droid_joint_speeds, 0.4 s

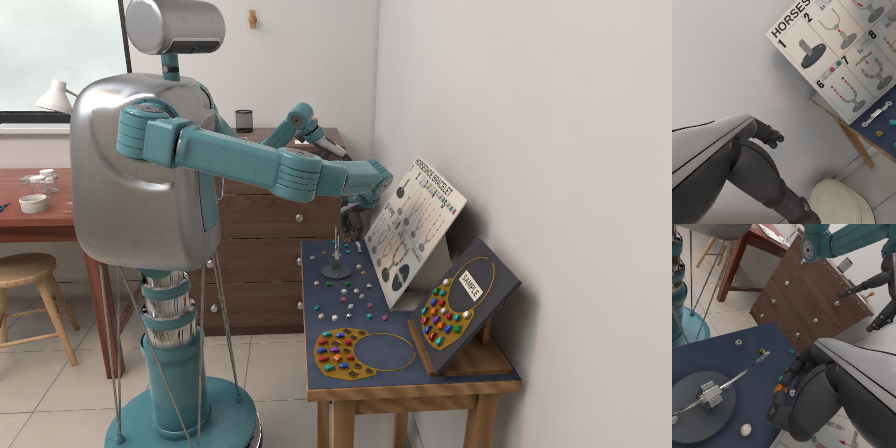R joints 84 14 -93 64 112 -63 -68, 506 -9 65, 3 -7 -100, -32 94 -7, 2, tips 18 33 107, 19 57 108, 6 44 69. L joints 30 34 -10 126 30 -101 27, 479 279 158, 0 0 -100, -100 0 0, 96, tips 15 12 123, 21 -106 124, 4 -106 125. Torso joints 300. Base. Camera 360 -1212 581, 8 93 -36, 100 -8 2

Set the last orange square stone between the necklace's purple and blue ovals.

[0.50, 0.87, -0.23, 1.27, -0.52, 0.52, 1.86, 1.00, 0.000, 0.000, 0.000, 0.000, 0.000, 0.000, 0.000, 0.000, -0.008, 0.01, 0.00, 0.00, 0.00, 0.00, -0.01, 0.00, 0.00, 0.000, 0.000, 0.000, 0.000, 0.000, 0.000, 0.000, 0.000, 0.000, -0.002, 0.000, 0.000, 0.000]
